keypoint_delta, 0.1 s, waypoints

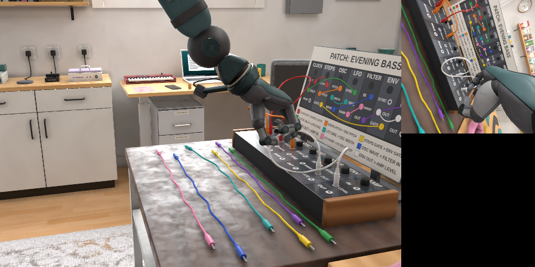R 157 236 727, 25 92 -31, 85 -6 52, 8, tips 18 31 106, 18 63 108, 6 43 74. Camera 1188, 0 28 96, 100 1 0

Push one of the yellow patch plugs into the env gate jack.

R529525405455509515469511505t500500500i500500500m500500499
